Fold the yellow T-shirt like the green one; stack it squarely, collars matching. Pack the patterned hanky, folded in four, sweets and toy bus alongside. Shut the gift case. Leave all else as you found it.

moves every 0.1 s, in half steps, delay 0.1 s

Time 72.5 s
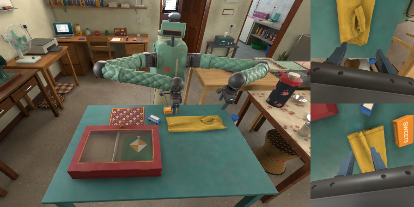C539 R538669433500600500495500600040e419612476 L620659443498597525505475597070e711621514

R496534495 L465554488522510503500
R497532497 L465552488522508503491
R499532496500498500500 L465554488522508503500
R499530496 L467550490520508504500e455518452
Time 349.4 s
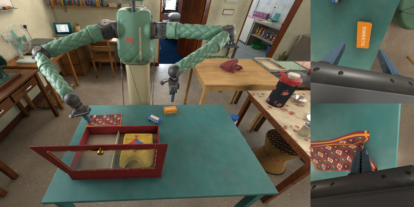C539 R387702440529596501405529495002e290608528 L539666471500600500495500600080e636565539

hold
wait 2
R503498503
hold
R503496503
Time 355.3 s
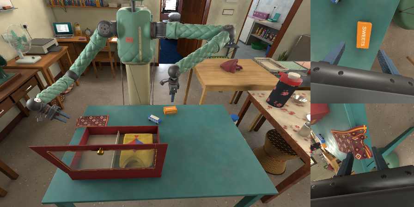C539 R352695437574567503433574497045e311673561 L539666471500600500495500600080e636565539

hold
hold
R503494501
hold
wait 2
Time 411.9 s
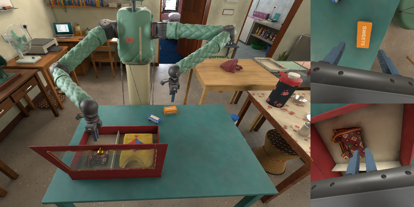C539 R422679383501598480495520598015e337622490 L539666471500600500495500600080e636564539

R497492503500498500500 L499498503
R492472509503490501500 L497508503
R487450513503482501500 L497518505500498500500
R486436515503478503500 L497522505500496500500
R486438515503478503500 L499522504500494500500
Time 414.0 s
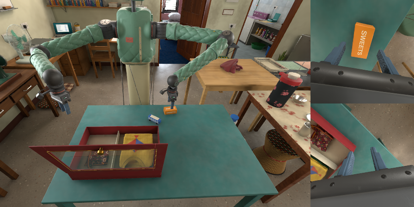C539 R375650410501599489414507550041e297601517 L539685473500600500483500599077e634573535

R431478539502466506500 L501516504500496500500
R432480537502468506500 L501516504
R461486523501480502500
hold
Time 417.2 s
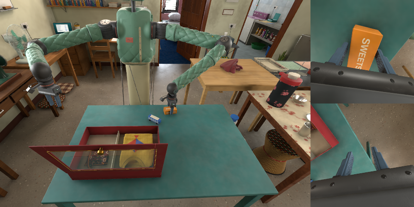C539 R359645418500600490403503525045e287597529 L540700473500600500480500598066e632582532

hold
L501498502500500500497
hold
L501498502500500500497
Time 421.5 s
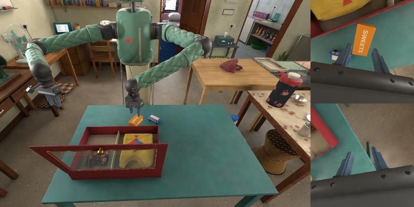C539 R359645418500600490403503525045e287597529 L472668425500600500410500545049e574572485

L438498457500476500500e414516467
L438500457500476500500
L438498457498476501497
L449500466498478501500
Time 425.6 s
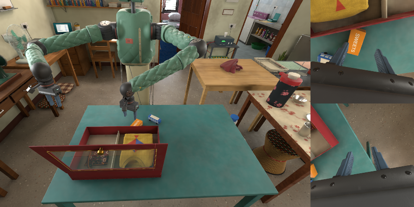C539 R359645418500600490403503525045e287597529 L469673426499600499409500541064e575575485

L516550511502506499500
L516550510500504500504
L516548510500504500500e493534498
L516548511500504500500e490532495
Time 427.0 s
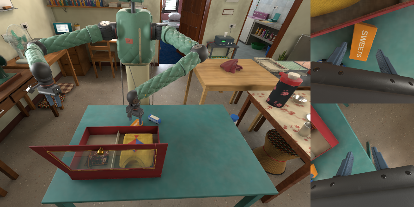C539 R359645418500600490403503525045e287597529 L475689429499600500411499546072e577583486

hold
Re509496489 L501512502500500500497e481512494
L501528502
L501538502
L501540502498502501497
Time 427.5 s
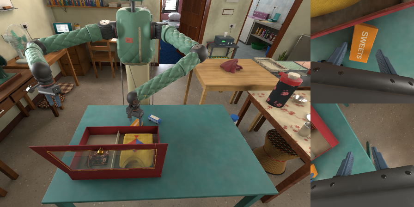C539 R359645418500600490403503525045e287596529 L474691429500600500411499546069e576583485

L500534500
L501532502500500500497
L501520502
hold
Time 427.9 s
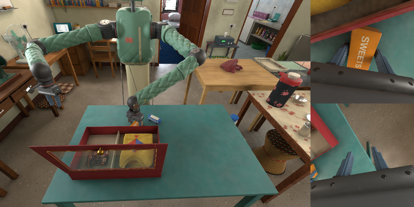C539 R359645418500600490403503525045e287596529 L474701429500600500411499546063e574589485

hold
hold
L501496502500500500496
hold
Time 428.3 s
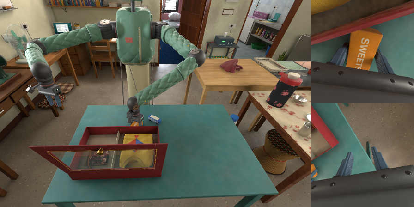C539 R359645418500600490403503525045e287596529 L474701429500600500411500546059e574589485

L501496502500500500496
hold
L503498501498500501496
hold
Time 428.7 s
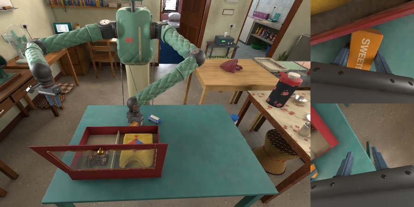C539 R359645418500600490403503525045e287596529 L474701429500600500411500546052e574589485

L503498503500500500496
hold
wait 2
L501494504
L502490506e485502494
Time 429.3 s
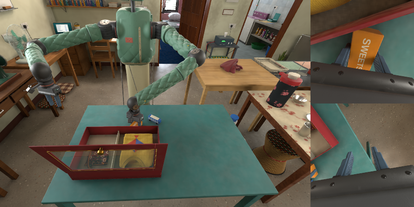C539 R359645418500600490403503525045e287596529 L474701429500600500411500546051e574589485

L502486506
L500484506499500498500
L501482508
L499474509
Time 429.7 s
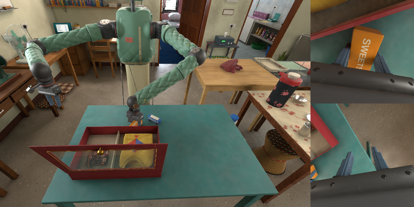C539 R359645418500600490403503525045e287596529 L474699430500600500411500546051e574587485

L498472507
L498472507
L501474508
L501474508
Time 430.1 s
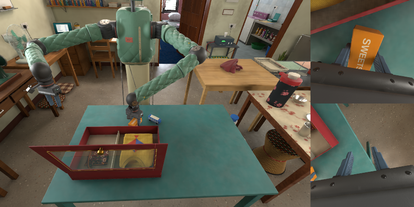C539 R359645418500600490403503525045e287596529 L473694431501600500411501546051e575585485

L500482506
hold
hold
hold
L499478503501498502500e487496494
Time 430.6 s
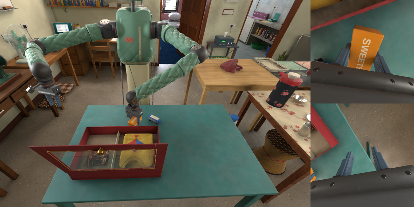C539 R359645418500600490403503525045e287596529 L473692431501600500411501546051e576583485

Re510510486 L494458502501496502500
L492444501
L491444499500496500500
L489458497500494500500
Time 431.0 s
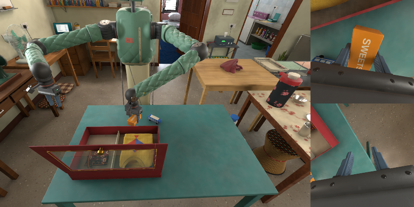C539 R359645418500600490403503525045e287596529 L472684431500600500410500544051e576577485

L484458490500490500500
L481460487500490500500
L479464486500490500500
L470472478498488501500
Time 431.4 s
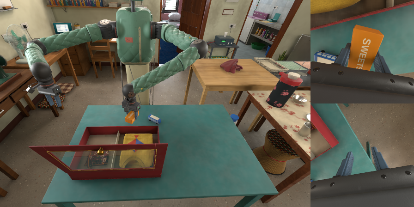C539 R359646418500600490403503525045e287596529 L468676429500600500408500538051e573574484

L461482471498486501500
L456488468500484500500
L455490466500484500500
L455490464498484501500e434516479
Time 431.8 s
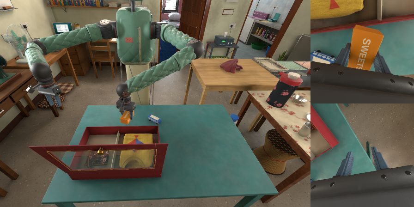C539 R359645418500600490403503525045e287596529 L460673422500600501404500528051e563575480

L457492466498484501500e435516481
L457492466498484501500e431518481
L458496463500484500500e431524483
L458496461500484500500e427522484
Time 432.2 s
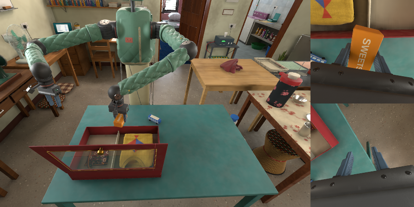C539 R359645418500600490403503525045e287596529 L451672414500600500401500517051e553576477

L456498462500482500500e424524485
L458494461498482501500e427526488
L460496462498484501500e425528489
L466500467498488501500e430530491
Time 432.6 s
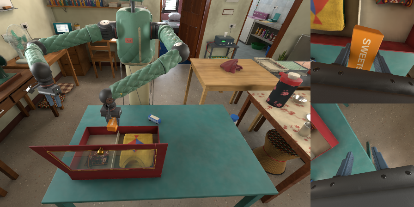C539 R359646418500600490403503525045e287596529 L441673406500600500400500505051e540579475

L472502471498490501500e435526494
L477508476498492501500e437532493
L478506478500492500500e438528497
L484510484
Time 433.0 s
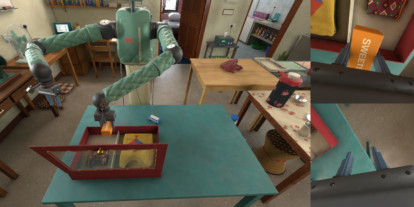C539 R359646418500600490403503525045e287596529 L435674399500600500400500497051e531582474

L491514492
L497520497498498501500
L497516497
L497510499
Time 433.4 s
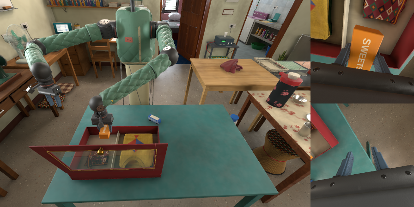C539 R359646418500600490403503525045e287596529 L433678397500600500400500495051e528584474

hold
hold
L503494503
hold
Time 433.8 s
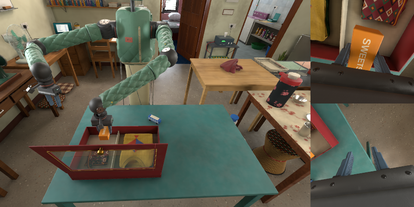C539 R359645418500600490403503525045e287596529 L432679396500600500400500495051e527585474

hold
L501512502
L501530502
L503540503
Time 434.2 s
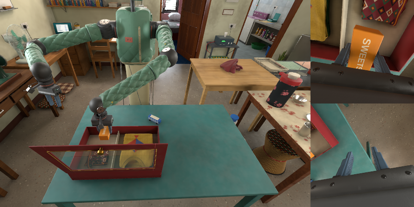C539 R359645418500600490403503525045e287596529 L433680396500600500400500495051e527586474

L505536503
L503536503e467538502
L503536503e465538501
L503536501e465542503
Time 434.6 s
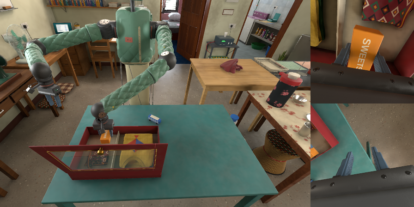C539 R359646418500600490403503525045e287596529 L433690396500600500400500495051e525593474

L503534501e466540505
L503524503
L501514504
L501506502
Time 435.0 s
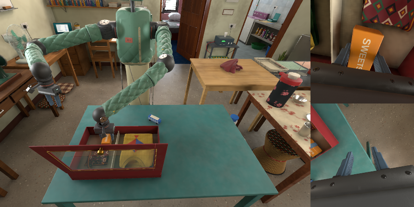C539 R359645418500600490403503525045e287596529 L433697396500600500400500495051e524596475

L501506502
L503506503
L503506503
hold
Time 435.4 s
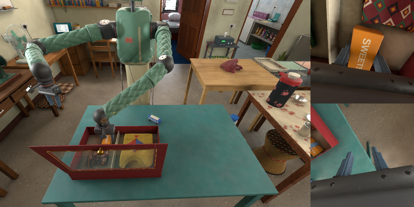C539 R359645418500600490403503525045e287596529 L433699396500600500400500495051e523598475

L501498502
hold
hold
L503498503500500500511
hold
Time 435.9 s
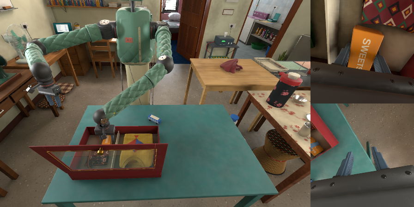C539 R359645418500600490403503525045e287596529 L433700396500600500400500495051e523598475

hold
hold
L501496502
hold
hold
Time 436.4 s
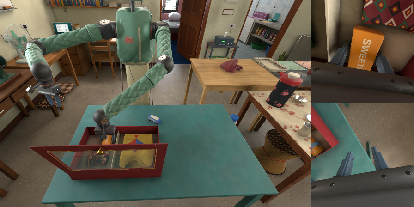C539 R359645418500600490403503525045e287596529 L433700396500600500400500495062e523598475

hold
L503476503
L503458503
L503448501e487486498
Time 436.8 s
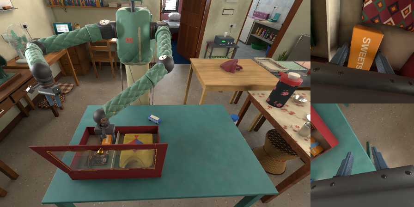C539 R359646418500600490403503525045e287596529 L433696396500600500400500495062e524596475

L501450504e485486499
L503440503e489480497
L506434504e493478498
L508430504e495480497
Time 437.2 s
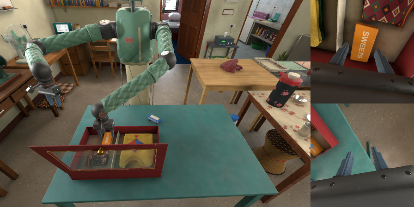C539 R359646418500600490403503525045e287596529 L433685397500600500400500495062e527588474

L508434506e497484499
L504458505e487494500
hold
L501496502
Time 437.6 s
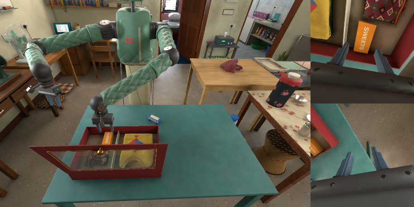C539 R359645418500600490403503525045e287596529 L434676397500600500400500495062e530583474

hold
L506494506500498500500
L528482520500490500500
L552468538501484502504
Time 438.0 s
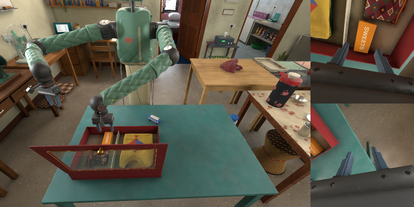C539 R359646418500600490403503525045e287596529 L434676397500600500400500494062e530583474

L569460545501480502500e567476505
L568464547500480500500
L566474546500478500500
L566490546502474499500
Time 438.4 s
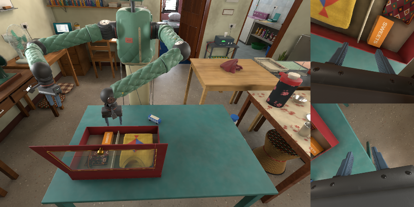C539 R359645418500600490403503525045e287596529 L447669407500600500402499480066e546576476

L567498545502474499500e555496514
Re510504486 L570498547502474499503
L568496547500476500500
L567494545500476500500
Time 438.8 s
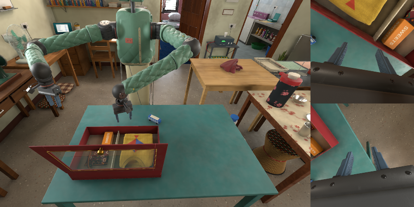C539 R359645418500600490403503525045e287596529 L462669417500600500408500460069e565570481

L569500549502474499500
L567498545500474500500
L567498545500476500500
L567498545500476500503
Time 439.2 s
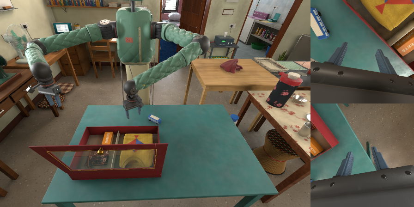C539 R359645418500600490403503525045e287596529 L475669425500600500416499446069e576569486

L567496545500474500500e553500527
L568500547502474499500e551500527
L566512546502476499500e549506528
L563528545500478500500e544516526
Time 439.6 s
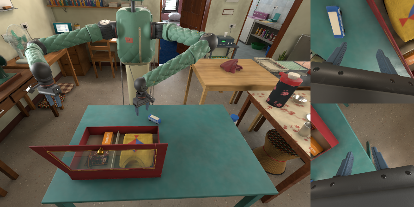C539 R359645418500600490403503525045e287596529 L490670436500600500429500430072e593567495

L559538544500478500500e542524524
L561538545500478500500e542522526
L561540545500478500500e543526528
L555534541500480500500e533524523
